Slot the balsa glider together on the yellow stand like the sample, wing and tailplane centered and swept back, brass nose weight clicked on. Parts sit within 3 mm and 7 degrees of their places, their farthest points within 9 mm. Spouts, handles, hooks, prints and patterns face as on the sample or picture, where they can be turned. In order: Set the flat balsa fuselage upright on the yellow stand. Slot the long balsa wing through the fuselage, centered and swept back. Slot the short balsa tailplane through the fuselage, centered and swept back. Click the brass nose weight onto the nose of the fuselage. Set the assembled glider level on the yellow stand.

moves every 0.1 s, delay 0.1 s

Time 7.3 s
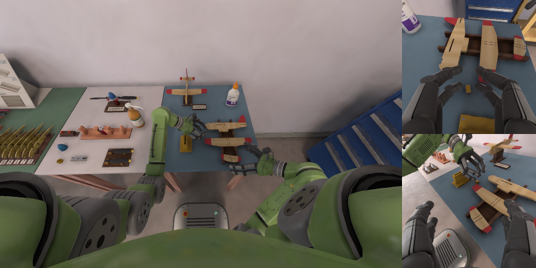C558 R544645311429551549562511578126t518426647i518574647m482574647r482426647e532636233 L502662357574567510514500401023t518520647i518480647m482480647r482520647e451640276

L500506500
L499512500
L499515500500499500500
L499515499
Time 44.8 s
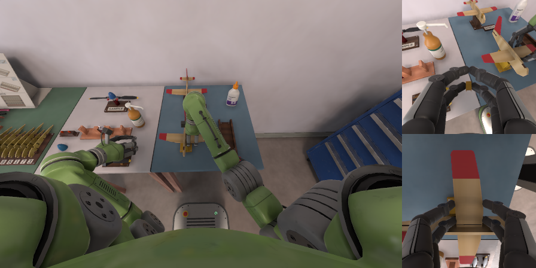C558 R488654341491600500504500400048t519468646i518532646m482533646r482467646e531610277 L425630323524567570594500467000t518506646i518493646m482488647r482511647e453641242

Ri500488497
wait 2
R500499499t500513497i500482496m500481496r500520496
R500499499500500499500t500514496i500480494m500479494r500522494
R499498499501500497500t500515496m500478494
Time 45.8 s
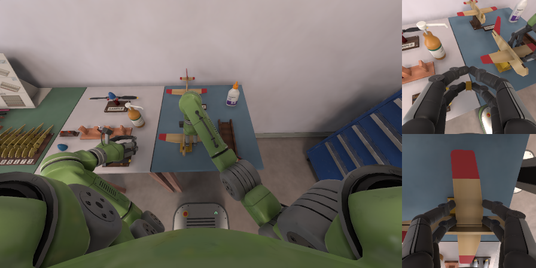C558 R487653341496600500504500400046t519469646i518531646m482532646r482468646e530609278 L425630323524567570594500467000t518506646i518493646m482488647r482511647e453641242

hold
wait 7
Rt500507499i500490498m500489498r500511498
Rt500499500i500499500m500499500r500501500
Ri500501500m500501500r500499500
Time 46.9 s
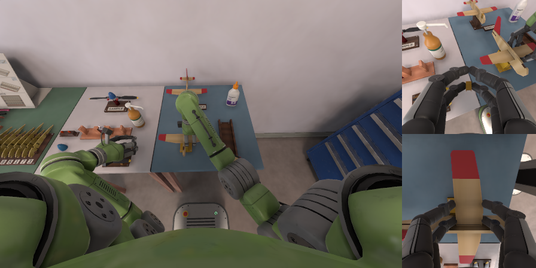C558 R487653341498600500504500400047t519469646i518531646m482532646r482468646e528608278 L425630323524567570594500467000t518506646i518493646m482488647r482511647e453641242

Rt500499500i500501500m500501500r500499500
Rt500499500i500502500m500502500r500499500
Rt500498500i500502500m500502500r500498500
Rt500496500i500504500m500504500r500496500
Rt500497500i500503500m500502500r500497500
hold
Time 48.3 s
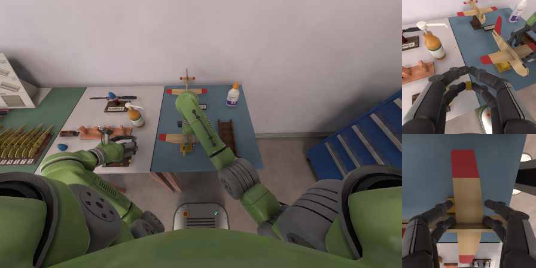C558 R487653341498600500504500400057t519463646i518537646m482537646r482463647e529608278 L425630323524567570594500467000t518506646i518493646m482488647r482511647e453641242

R508485497t499498500i500502500m500501500r500499500
R517482494
R528483489500501499500
R539488484e519501481
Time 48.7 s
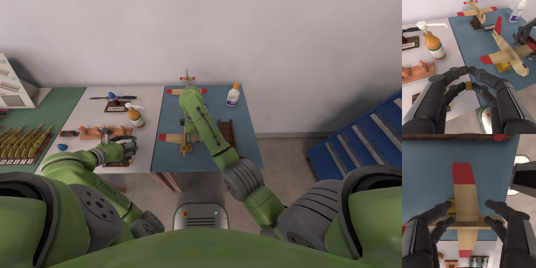C558 R492647340498600500504500400060t518462646i518538646m482538646r482462646e531606277 L425630322525567570594500467000t518506646i518493646m482488647r482511647e453641242

R546495481e522511477 Le499500501
R550501480e523513475
R551505479e522512472 Le500499500
R550510479499501499500
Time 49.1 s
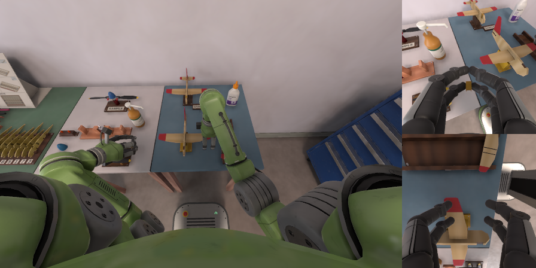C558 R510644332498600501503501400061t518461646i518538646m482538646r482462646e539608267 L425630323525567570594500467000t518506646i518493646m482488647r482511647e453640243

R549513480
R548517480
R545521481
R537524484e507513476
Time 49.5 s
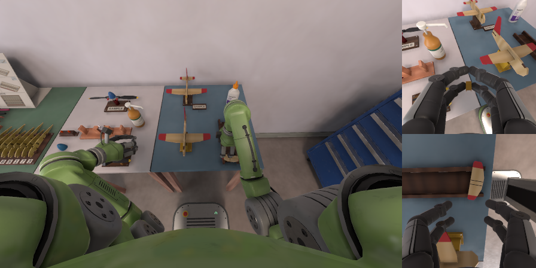C558 R530650324499600501503501400061t518461646i518538646m482538646r482462646e546613255 L425630323525567570594500467000t518506646i518493646m482488647r482511647e453640243

R528524488500501499500e504510481 Le500499500
R517518492e502507488
R508511496
hold
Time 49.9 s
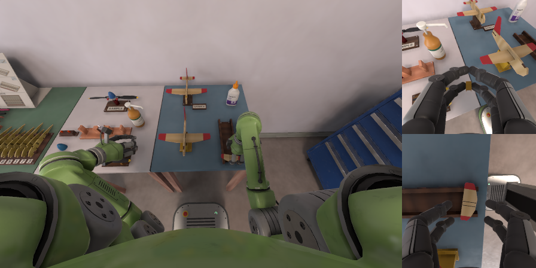C558 R540659320499600500502500400061t518461646i518538646m482538646r482462646e548618247 L425629323524567570594500467000t518506646i518493646m482488647r482511647e453640243

hold
hold
hold
hold
R500503499t500505500i500495500m500495500r500505500
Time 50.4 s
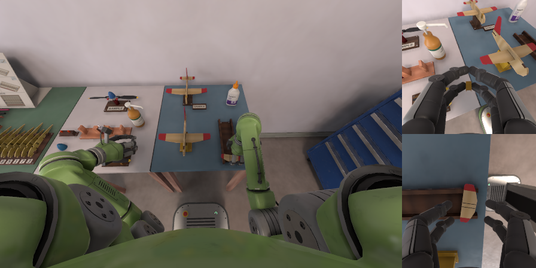C558 R540659320500600500502500400061t518461646i518538646m482538646r482462646e549619246 L425629323524567570594500467000t518506646i518493646m482488647r482511647e453640243

R500507499
R500514499t500505500r500505500
R500519500i500497500m500497500r500503500
R499519500t500507499i500490499m500490499r500510498
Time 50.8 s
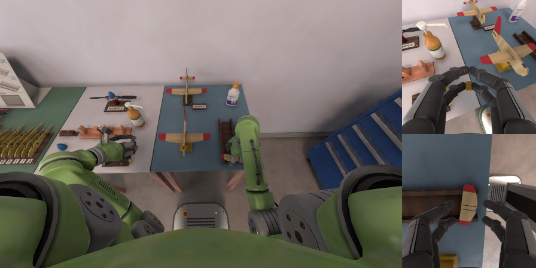C558 R540664320500600500502500400052t518466647i518534646m482534646r482466647e549620246 L425629323524567570594500467000t518506646i518493646m482488647r482511647e453640243

R500515499500500500500t500502500i500498500m500497500r500503500
R500510499t500499500m500501500r500499500
R500506499i500504501m500504501
hold
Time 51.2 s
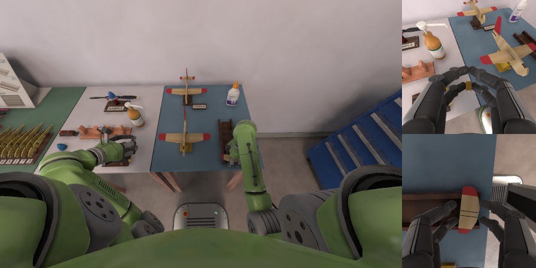C558 R540670320500600500502500400047t518468646i518531646m482531646r482469646e549624245 L425629323524567570594500467000t518506646i518493646m482488647r482511647e453640243

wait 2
Rt500505500i500495500m500496500r500504500
hold
Rt500501500i500498500m500498500r500501500
Rt500504499i500492498m500491498r500508499
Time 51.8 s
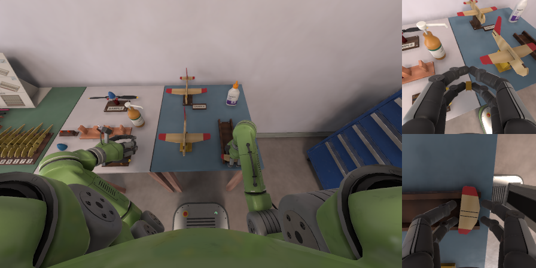C558 R540670320500600500502500400043t518471646i518529647m482530647r482470646e549624245 L425629323524567570594500467000t518506646i518493646m482488647r482511647e453640243

Rt500501500i500499500m500499500r500501500
Rt500504499i500495499m500495499r500504499
Rt500499501i500503501m500503501r500498501
hold
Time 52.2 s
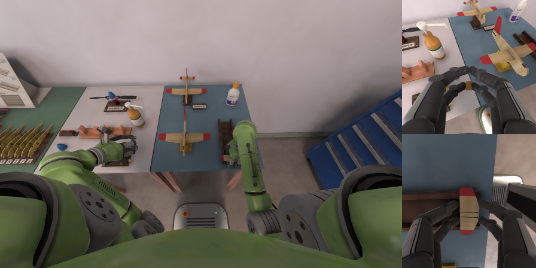C558 R540670320500600500502500400037t518473646i518526646m482526646r482474646e549624245 L425629323524567570594500467000t518506646i518493646m482488647r482511647e453640243

hold
Rt500504500i500497500m500497500r500504500
Rt500504499i500495499m500495499r500505499
Rt500501500i500499500m500499500r500501500
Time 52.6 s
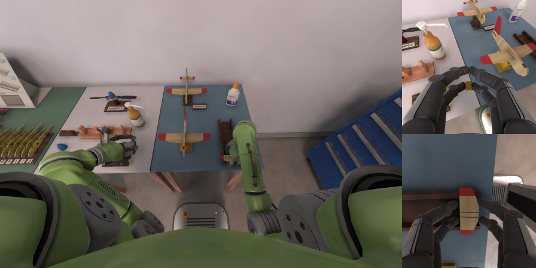C558 R540670320500600500502500400039t518473647i518527647m482527647r482473647e549624245 L425629323524567570594500467000t518506646i518493646m482488647r482511647e453640243

Rt500501500i500499500m500498500r500502500
Rt500505499i500494498m500493498r500507498
Rt500508498i500490497m500489497r500511497
hold
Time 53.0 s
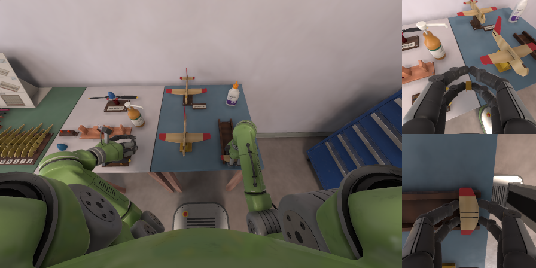C558 R540670320500600500502500400031t518477646i518524646m482525646r482475646e549624245 L425629323524567570594500467000t518506646i518493646m482488647r482511647e453640243

Ri500492498
hold
Ri500492498r500510497
R500498499
R500493500
R500485500
R499476502
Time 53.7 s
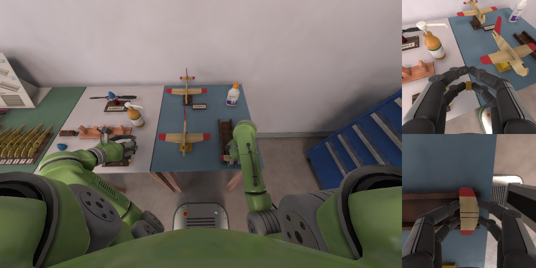C558 R540669320500600500502500400030t518477646i518523646m482524646r482476646e549624246 L425629323524567570594500467000t518506646i518493646m482488647r482511647e453640243

R496467506
R492461514500499500500
R487460523
R482463530e493475538
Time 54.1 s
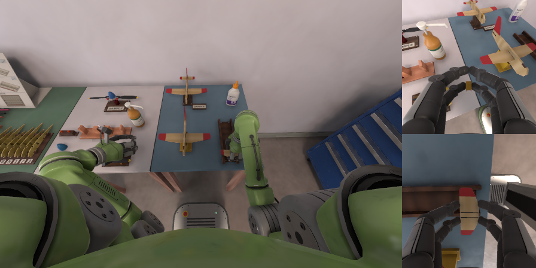C558 R538654325500600500502500400030t518477646i518523646m482524646r482476646e548614254 L425629323524567570594500467000t518506646i518493646m482488647r482511647e453640243

R477469536500499500500e490479543
R474476541e488482546 Le500500501
R472483543
R470488543
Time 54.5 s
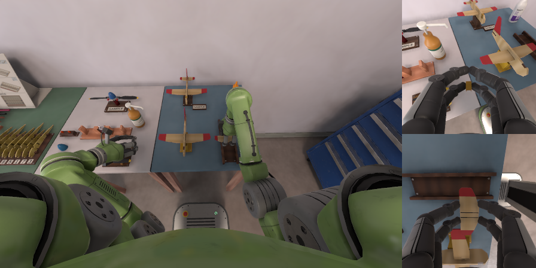C558 R529644338500600500503500400030t518477646i518523646m482524646r482476646e544608267 L425630323524567570594500467000t518506646i518493646m482488647r482511647e453640242

R469493543501499500500
R468498542e482486542
R467503542e481487539
R466508540
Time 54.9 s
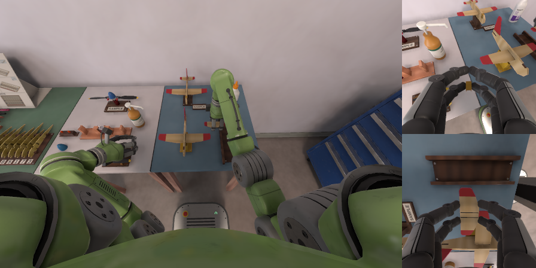C558 R516641356501600499504499400030t518477646i518523646m482524646r482476646e537601286 L425630322524567570594500467000t518506646i518493646m482488647r482511647e453640242

R465516536502499501500
R466521531
R470525522
R477523514
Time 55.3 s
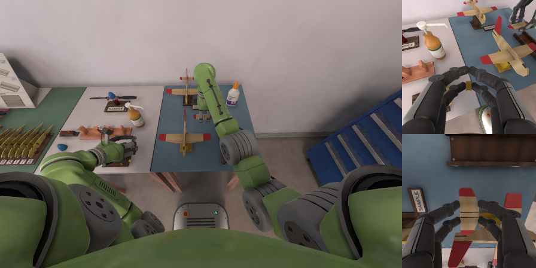C558 R502646371500600499505499400030t518477646i518523646m482524646r482476646e528598301 L425630322524567570594500467000t518506646i518493646m482488647r482511647e453640242

R486517506
R494509502
R499504499501499500500
R501501499
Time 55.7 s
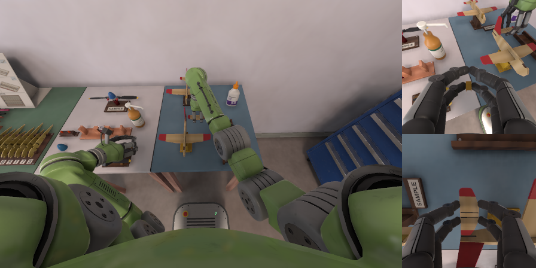C558 R495653375500600500505500400030t518477646i518523646m482524646r482476646e525599305 L425630322524567570594500467000t518506646i518493646m482488647r482511647e454640242

hold
hold
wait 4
R500499499
R499500499
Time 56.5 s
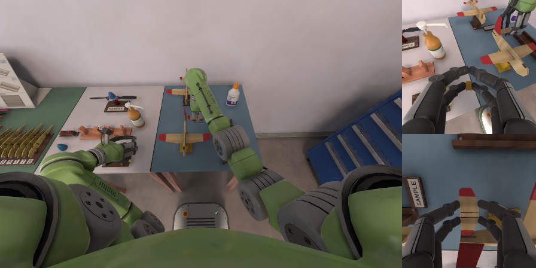C558 R495653376500600500506500400030t518477646i518523646m482524646r482476646e524600305 L425630322524567570594500467000t518506646i518493646m482488647r482511647e453640242

R497500499500501500500
R496500499
R496499499
R496499499
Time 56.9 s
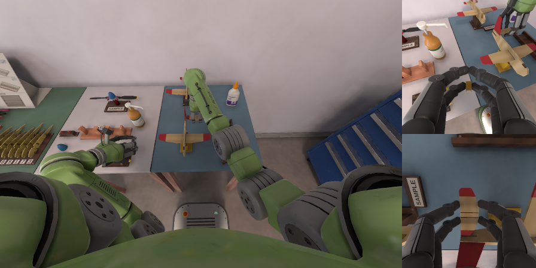C558 R494654375501600500505500400030t518477646i518523646m482524646r482476646e524599305 L425630322524567570594500467000t518506646i518493646m482488647r482511647e453640242

R496499499
R496499499
hold
R497499499
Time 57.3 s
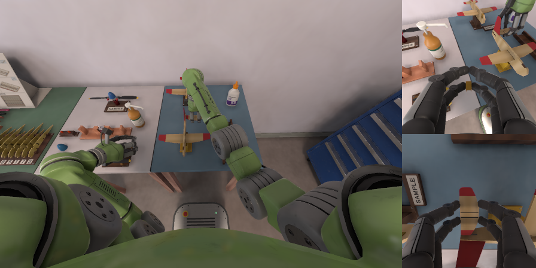C558 R492654376501600500505500400030t518477646i518524646m482524646r482476646e523599305 L425630322524567570594500467000t518506646i518493646m482488647r482511647e453640242

hold
hold
hold
hold
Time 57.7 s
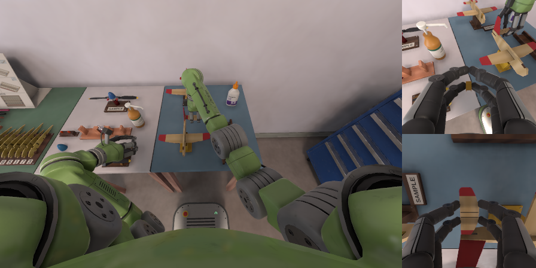C558 R491654376501600500505500400030t518477646i518524646m482524646r482476646e522599305 L425630322524567570594500467000t518506646i518493646m482488647r482511647e453640242

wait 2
R498499498
R497499498
R496499499
R496500499
hold
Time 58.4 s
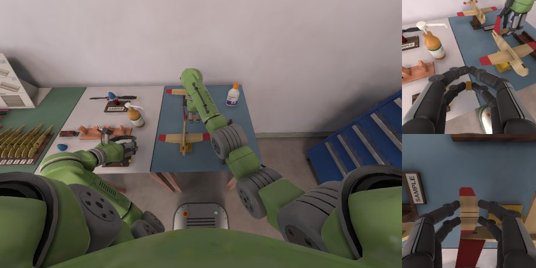C558 R491654376501600500505500400030t518477646i518524646m482524646r482476646e522599305 L425630322524567570594500467000t518506646i518493646m482488647r482511647e453640242

R498499498
Rt500504499i500493499m500492498r500507499
Rt500501500i500498500m500497500r500502500
Rt500499500i500501500m500501500r500499500
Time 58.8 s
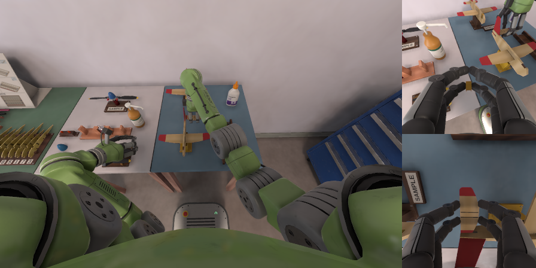C558 R490654375501600500505500400031t518477646i518524646m482524646r482476646e522599305 L425630322524567570594500467000t518506646i518493646m482488647r482511647e453640242

R499499499t500499500m500501500
Rt500498500i500502500m500502500r500499500
R500499499t500498500i500502500m500503500r500498500
Rt500498500i500502500r500498500
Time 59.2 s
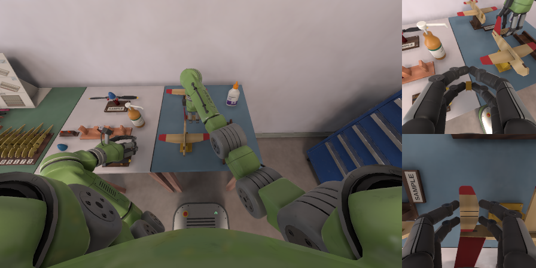C558 R490654375500600500505500400035t518475646i518526646m482526647r482474646e522599306 L425630322524567570594500467000t518506646i518493646m482488647r482511647e453640242

hold
Rt500498500
Rt500498500i500501500r500499500
hold
Rt500499500
Ri500501500r500499500
hold
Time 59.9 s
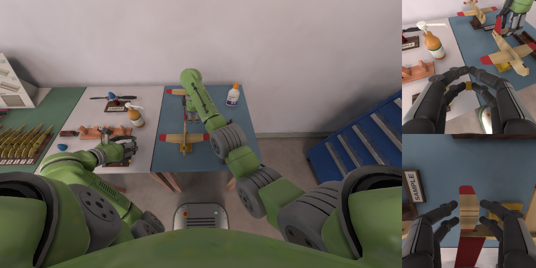C558 R490654375500600500505500400041t518472646i518529646m482528647r482471646e522598306 L425630322524567570594500467000t518506646i518493646m482488647r482511647e453640242

hold
R505499499
R511499499
R520499499
R529500499
R534499500
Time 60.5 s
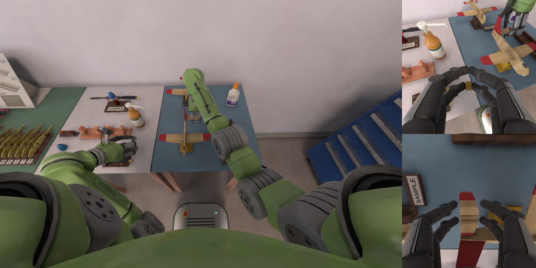C558 R494654375501600500505500400041t518472646i518529646m482528647r482471646e524600305 L425630322525567570594500467000t518506646i518493646m482488647r482511647e454640242

R534500499
R531500497
R526501492
R516500487500500500500
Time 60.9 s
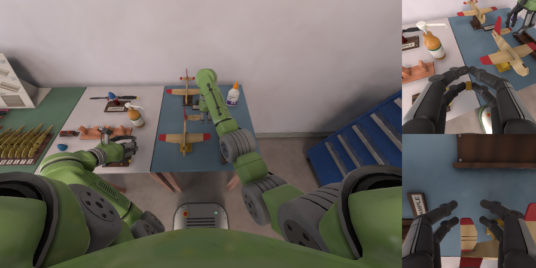C558 R507654375500600500505500400041t518472646i518529646m482528647r482471646e531602302 L425630322524567570594500467000t518506646i518493646m482488647r482511647e453640242

R507501483
R501501486
R499501491
R498500496
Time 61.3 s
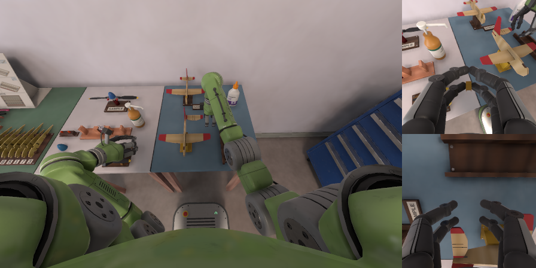C558 R511654370500600500505500400041t518472646i518529646m482528647r482471646e533606297 L425630322524567570594500467000t518506646i518493646m482488647r482511647e453640242

hold
hold
R501499499
hold
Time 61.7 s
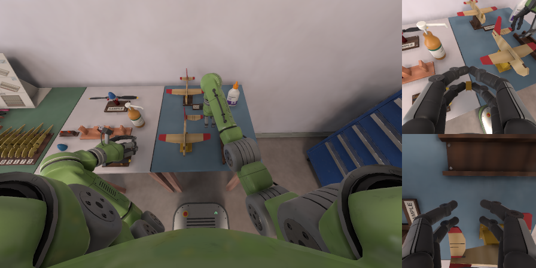C558 R511655369500600500505500400041t518472646i518529646m482528647r482471646e533606297 L425630322524567570594500467000t518506646i518493646m482488647r482511647e453640242

hold
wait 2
R499499499
R498499499
R496499499
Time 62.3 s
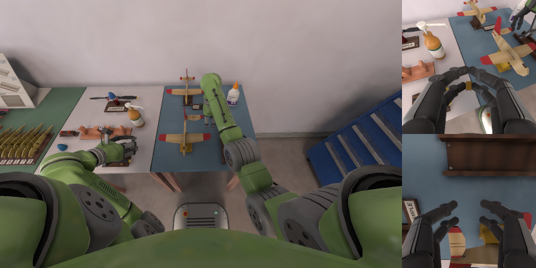C558 R510654369500600500505500400041t518472646i518529646m482528647r482471646e533606297 L425630322524567570594500467000t518506646i518493646m482488647r482511647e453640242

R493498498
R490498498
R488499499
R485500499
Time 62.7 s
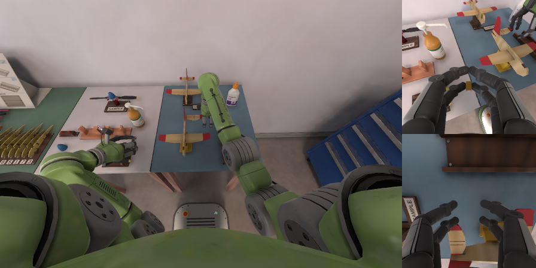C558 R507654369500600500505500400041t518472646i518529646m482528647r482471646e531605297 L425630322524567570594500467000t518506646i518493646m482488647r482511647e453640242

R484500499
R484499499
R484499499
R485499498
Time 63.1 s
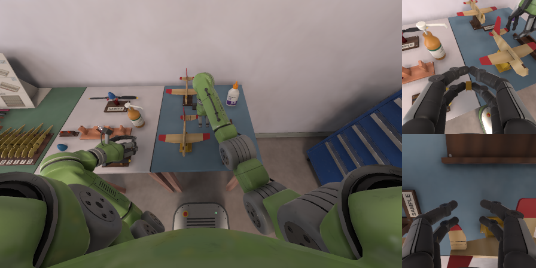C558 R502654369501600500505500400041t518472646i518529646m482528647r482471646e529604298 L425630322524567570594500467000t518506646i518493646m482488647r482511647e453640242

R487499498
R489499498r500502500
R490499498
R493499498
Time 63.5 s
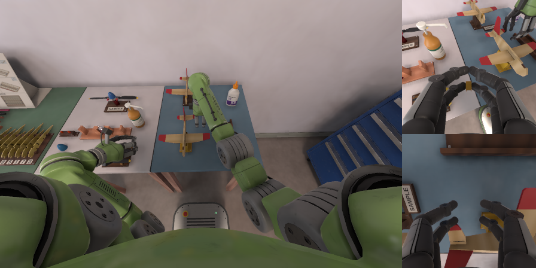C558 R498654369500600500505500400041t518472646i518529646m482528647r482470647e527603299 L425630322524567570594500467000t518506646i518493646m482488647r482511647e453640242

R495500498
hold
R499499499r500502500
R503499499
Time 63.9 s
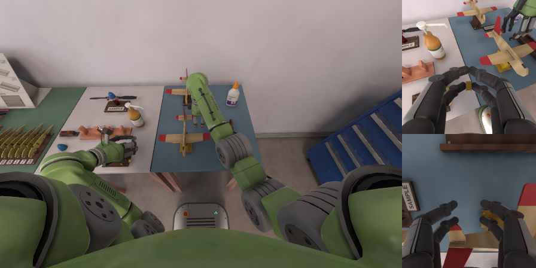C558 R497654369500600500505500400041t518472646i518529646m482528647r482471647e526603299 L425630322524567570594500467000t518506646i518493646m482488647r482511647e453640242

R506499499
R506500498
R505499499r500499500
hold
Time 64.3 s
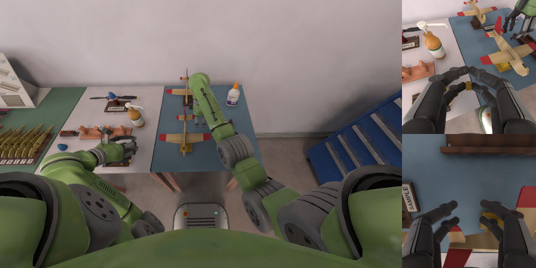C558 R499654369500600500505500400041t518472646i518529646m482528647r482472647e528603299 L425630322525567570594500467000t518506646i518493646m482488647r482511647e453640242

hold
hold
hold
hold
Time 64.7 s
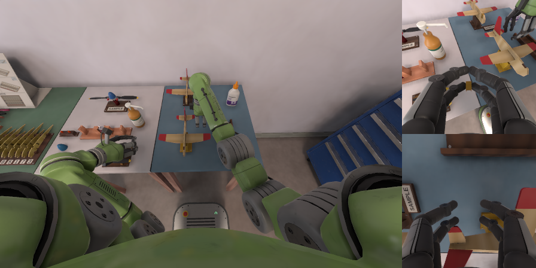C558 R499654369500600500505500400041t518472646i518529646m482528647r482471647e528603299 L425630322524567570594500467000t518506646i518493646m482488647r482511647e453640242

hold
hold
R501498499 L505499499500499500500
R501495499 L511500500500498500500
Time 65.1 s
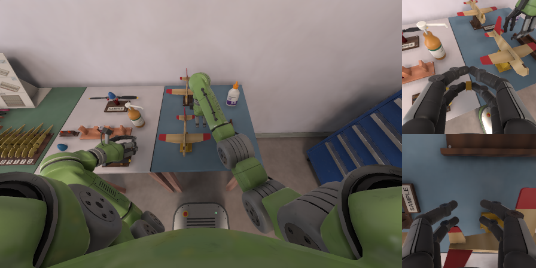C558 R499654369500600500505500400041t518472646i518529646m482528647r482471647e528603299 L425630322524567570594500467000t518506646i518493646m482488647r482511647e453640242

R501490499500501500500 L525501501500496500500
R501486498501503501500t500502500i500498500m500497500r500503500 L538501502500494500500e519497469
R500486498501507502500t500505500i500495500m500495500r500505500e501497500 L548501502500493501500e515491457
R501488498501511502500r500505500 L551501502500492501500e499488452
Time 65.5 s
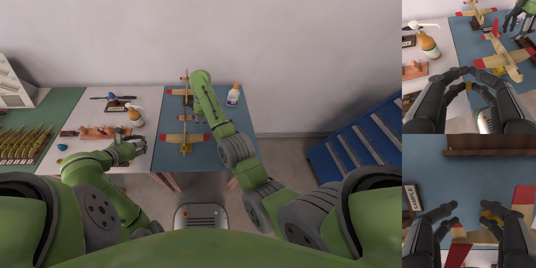C558 R499650369499600501502501400040t518473646i518528646m482527647r482472647e528602298 L437631323519568571597500474000t518506646i518493646m482488647r482511647e458641235

R500492498501514503500t500504500i500495500m500495500r500505500 L551501502501492501500e479489456
R499494497502515503500t500504500i500495500m500495500r500505500 L549501503501492501500
R498496497502516503500t500504500m500495500r500505500 L548504504501492501500
R498497497501517504500t500504500i500496500m500495500r500505500 L549507504501492501500
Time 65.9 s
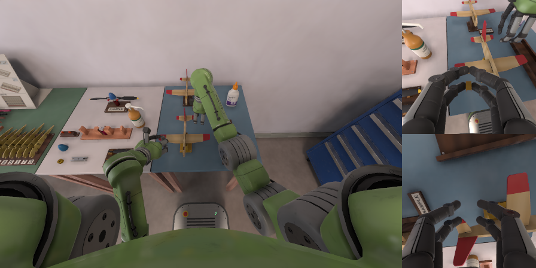C558 R498648369496600503482503402028t518478646i518522646m482521647r482478647e528602297 L457633325509568573599502485000t518506646i518493646m482488647r482511647e451637219

R498496498501518505500t500504500i500496500m500495500r500505500 L548512504501492501500
R498496497501518505500t500504500i500496500m500495500r500505500 L543516503501492500500
R499496496501519505500t500504500i500496500m500495500r500505500 L533518501501494500500
R498496496500519505500t500504500i500496500m500495500r500505500 L520514499500496500500
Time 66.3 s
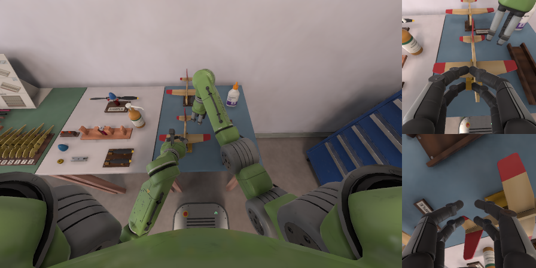C558 R497647368491599507457502410018t518483646i518518646m482516647r482484647e530602294 L475639327500567574600503497000t518506646i518493646m482488647r482511647e438639227

R498496495500519505500t500504500i500496500m500495500r500505500 L509508498500498500500
R497496495500519505500t500504500i500496500m500495500r500505500
R497497496500519505500t500504500i500495500m500495500r500505500 L500501499
R496497496500519506500t500504500i500495500m500495500r500505500
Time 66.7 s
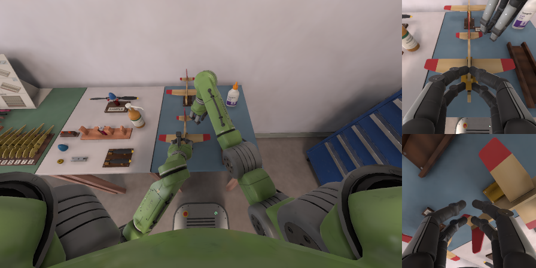C558 R496645367486598510434498425009t518488646i518513646m482510647r482490647e531603291 L479642327498567574600503500000t518506646i518493646m482488647r482511647e437639230

R497497496499519506500t500504500i500495500m500495500r500505500
R497497496499519506500t500504500i500495500m500496500r500504500
R497497496499518507500t500504500i500495500
R497497495499518507500t500501499i500498499m500496498r500504498
